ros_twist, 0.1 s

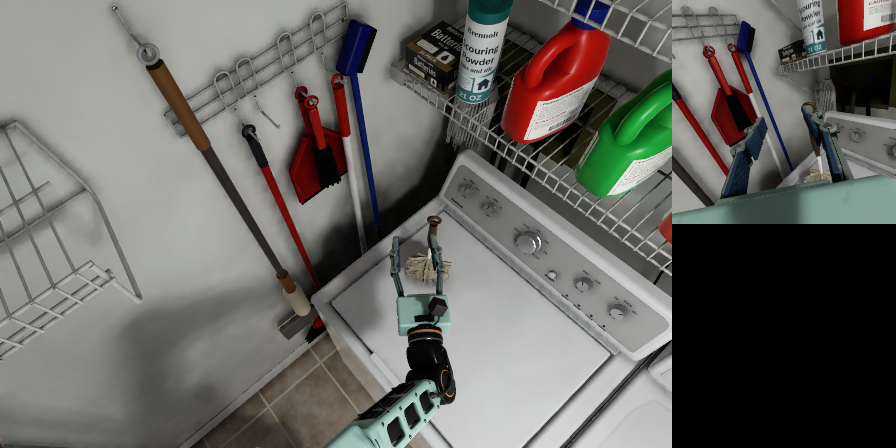R 616 216 359, 62 78 -6, 78 -62 0, 63. Camera 317 -57 1177, 22 45 -86, 77 -62 -13

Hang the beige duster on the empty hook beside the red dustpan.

twist: {linear: {x: 0.063, y: -0.080, z: -0.151}, angular: {x: -0.04, y: 0.02, z: -0.23}}
gripper: {position: 0.063}
